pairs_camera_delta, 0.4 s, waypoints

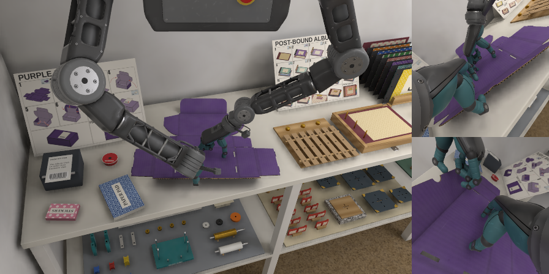R 20 68 1272, -3 75 66, -100 2 -7, 50, tips 15 1 124, 13 89 125, 6 44 73, -10 41 64. L -26 127 1162, -1 68 73, -9 73 -68, 26, tips 16 -19 106, 16 -77 107, 6 -44 74, -10 -41 66. Base. Camera 908, 3 -75 -66

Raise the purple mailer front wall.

R: position x=+5 y=+9 z=+8 rotation rx=-0.3 ry=+0.4 rz=+0.3 grip=-2 thumb thumb_x=+1 thumb_y=+4 thumb_z=+0 index index_x=+1 index_y=+1 index_z=+1 middle middle_x=+0 middle_y=+0 middle_z=+0 ring ring_x=+0 ring_y=+0 ring_z=-1 | L: position x=-21 y=-30 z=+12 rotation rx=+0.3 ry=-0.2 rz=+0.2 grip=-1 thumb thumb_x=-1 thumb_y=+0 thumb_z=-2 middle middle_x=+0 middle_y=+0 middle_z=+0 ring ring_x=+0 ring_y=+0 ring_z=+0 | base forward=+0 left=+0 turn_left=+0.0
